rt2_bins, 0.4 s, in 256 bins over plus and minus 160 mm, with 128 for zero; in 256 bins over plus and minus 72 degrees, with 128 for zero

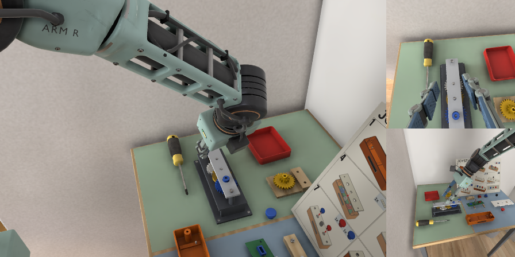R 507 272 135, -1 54 -84, 98 17 10, 50. Base. Camera 362 -263 652, 14 76 -64, 97 -24 -7

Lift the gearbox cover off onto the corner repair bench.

0 132 122 131 131 137 114 163 128 128 128
